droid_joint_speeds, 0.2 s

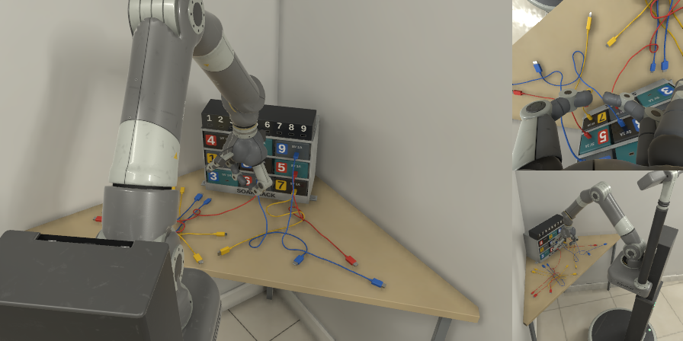R joints 0 37 -11 104 -2 44 -78, 605 -91 153, 4 -2 -100, 64 77 1, 15, tips 0 -20 158, 30 125 157, 0 18 160, -30 125 157. Torso joints 813. Base. Camera -419 -239 955, 80 10 -59, 12 -99 -1

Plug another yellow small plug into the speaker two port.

[-0.42, 0.16, -0.21, 0.16, 0.46, -0.08, 1.08, 0.90, 0.000, 0.000, 0.000, 0.000, 0.000, 0.000, 0.000, 0.000, 0.000, 0.000, 0.000, 0.000, -0.003, 0.000, 0.000, 0.00]
